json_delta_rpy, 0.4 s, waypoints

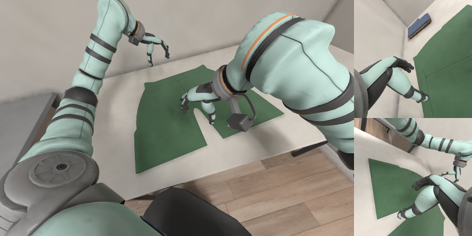R 381 106 179, 0 -1 -100, 14 99 -1, 69, tips 13 -1 105, 18 80 106, 3 82 105. L 592 366 181, 0 -1 -100, -91 42 -1, 72, tips 13 3 104, 18 -82 105, 4 -82 105. Base. Head 28 42. Camera 198 41 447, 46 35 -82, 45 -88 -12

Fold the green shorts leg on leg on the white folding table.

{"right": {"position": {"x": -37.1, "y": 43.5, "z": -34.7}, "rotation": {"roll": 0.1, "pitch": 0.2, "yaw": 16.9}, "grip": 0.85, "thumb": {"thumb_x": 0.0, "thumb_y": -1.3, "thumb_z": -0.4}, "index": {"index_x": 0.0, "index_y": -0.7, "index_z": -0.2}, "middle": {"middle_x": 0.0, "middle_y": -1.4, "middle_z": 0.0}}, "left": {"position": {"x": 7.1, "y": 43.3, "z": -26.6}, "rotation": {"roll": 0.4, "pitch": 0.0, "yaw": -5.4}, "grip": 0.84, "thumb": {"thumb_x": 0.0, "thumb_y": -2.1, "thumb_z": 0.0}, "index": {"index_x": 0.0, "index_y": 2.0, "index_z": 0.0}, "middle": {"middle_x": 0.0, "middle_y": 1.4, "middle_z": 0.0}}, "base": {"forward": 0.0, "left": 0.2, "turn_left": 0.0}, "head": {"pan": -0.1, "tilt": 0.1}}
